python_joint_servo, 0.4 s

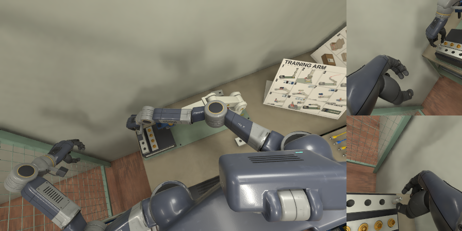R joints -35 79 -81 28 77 -46 1, 500 328 165, 1 2 -100, 48 88 2, 13, tips 15 27 125, 15 67 126, 6 44 71, -10 39 64, -21 39 57. L joints 90 87 -59 66 103 -92 -47, 403 563 362, 0 0 -100, -91 42 0, 34, tips 15 -22 124, 24 -71 125, 6 -71 125, -10 -40 66, -21 -39 60. Torso joints 598. Base. Camera 96 128 1065, 41 -2 -91, -33 -94 -13
right.servo_j([-0.603, 1.376, -1.418, 0.485, 1.342, -0.797, 0.014])
right.gripper.move(0.013)
right.move_thumb(0.015, 0.027, 0.125)
right.move_index(0.015, 0.067, 0.126)
right.move_middle(0.006, 0.044, 0.071)
right.move_ring(-0.010, 0.039, 0.064)
right.move_little(-0.021, 0.039, 0.057)
left.servo_j([1.577, 1.522, -1.037, 1.153, 1.792, -1.605, -0.812])
left.gripper.move(0.034)
left.move_thumb(0.015, -0.022, 0.124)
left.move_index(0.024, -0.071, 0.125)
left.move_middle(0.006, -0.071, 0.125)
left.move_ring(-0.010, -0.040, 0.066)
left.move_little(-0.021, -0.039, 0.060)
torso.move(0.598)
base.move(0.000, 0.000, 0.000)

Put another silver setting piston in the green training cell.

right.servo_j([-0.466, 1.473, -1.378, 0.749, 1.462, -0.965, -0.120])
right.move_middle(0.006, 0.044, 0.073)
right.move_ring(-0.010, 0.041, 0.066)
right.move_little(-0.021, 0.039, 0.059)
left.servo_j([1.577, 1.525, -1.036, 1.151, 1.794, -1.607, -0.812])
torso.move(0.597)
